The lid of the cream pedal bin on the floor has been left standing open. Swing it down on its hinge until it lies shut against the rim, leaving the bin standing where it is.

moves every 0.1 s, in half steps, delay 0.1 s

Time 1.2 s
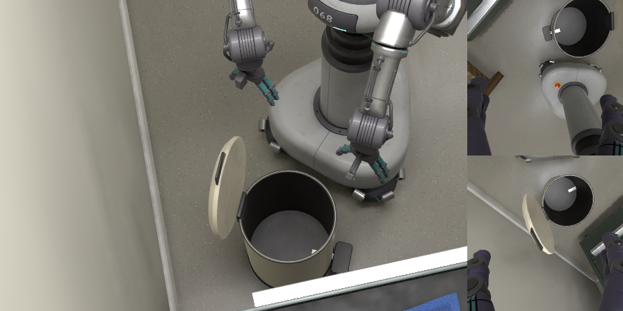C567 R484843428500600500583500444083t500450596i508549597m492549597e480777479 L535850388500600500417500556083t500550596i508451597m492451597e552776431

hold
R500504500 L500504500
R500518500e500518500 L500518500e500518500
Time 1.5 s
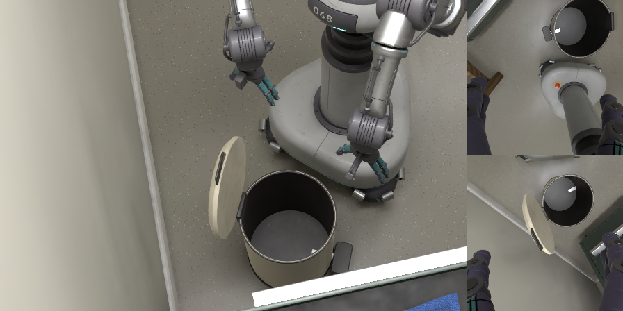C567 R484843428500600500583500444083t500450596i508549597m492549597e480777478 L535850388500600500417500556083t500550596i508451597m492451597e552776431

R500536500e500536500 L500536500e500536500
R500548500e500546500 L500548502e500546498
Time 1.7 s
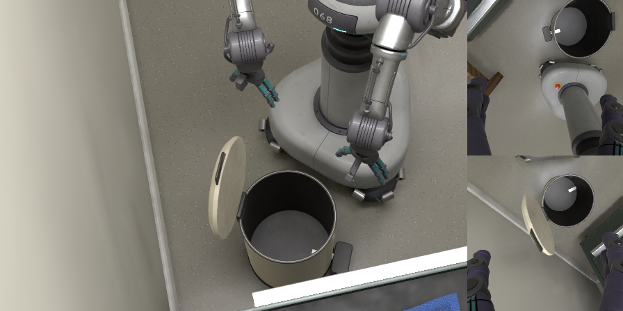C567 R484847428500600500583500444083t500450596i508549597m492549597e480780478 L535854388500600500417500556083t500550596i508451597m492451597e552780431

R500552500e500546498 L500552500e498546496
R500546500e500544500 L500546500e498544498
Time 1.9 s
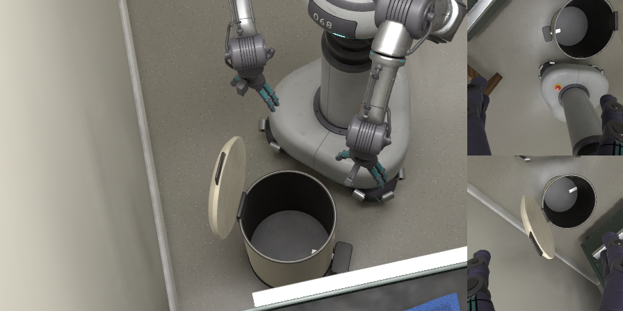C567 R484853428500600500583500444083t500450596i508549597m492549597e480785478 L535860388500600500417500556083t500550596i508451597m492451597e552785430

R500538500e500542502 L500538500e500540502
R500526502e500536506 L500526500e504536506
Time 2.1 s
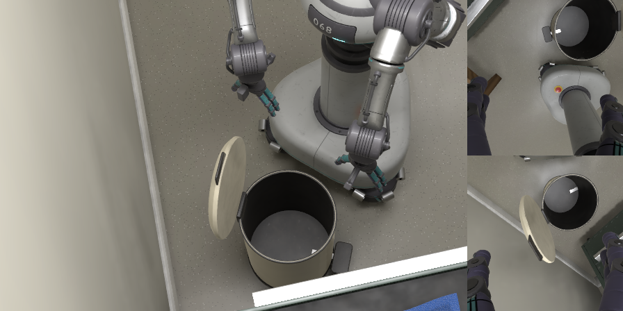C567 R484857428500600500583500444083t500450596i508549597m492549597e480790478 L535864388500600500417500556083t500550596i508451597m492451597e552790431

hold
hold
